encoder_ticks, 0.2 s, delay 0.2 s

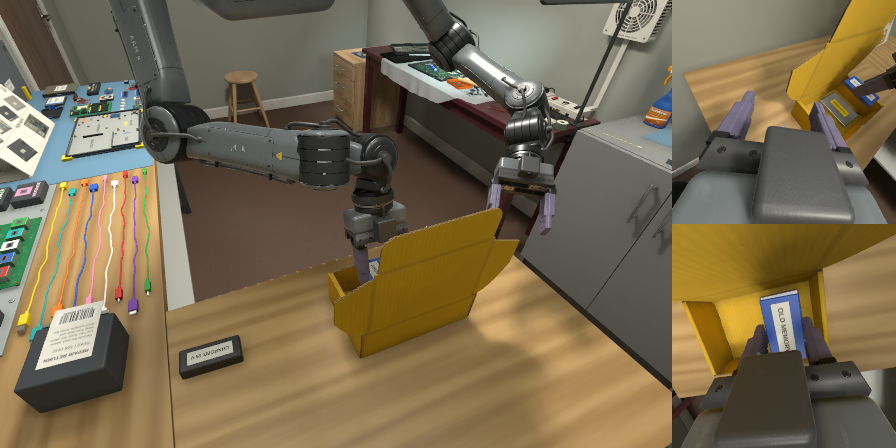R joints 26 8 -38 83 -53 -82 99, 522 -52 968, 34 -7 -94, -18 -98 1, 51. L joints 17 37 -24 81 -39 6 30, 595 202 1029, 59 -70 -40, -76 -65 1, 80. Torso joints 614. Base. Camera 847 -343 1437, -66 40 -64, 53 85 0
2342,2137,1620,2991,1443,1117,3180,51,2242,2474,1770,2969,1601,2118,2387,80,614,0,0,2048

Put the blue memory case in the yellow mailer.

2348,2135,1612,2985,1443,1127,3170,46,2243,2474,1770,2968,1600,2119,2387,80,614,0,0,2048
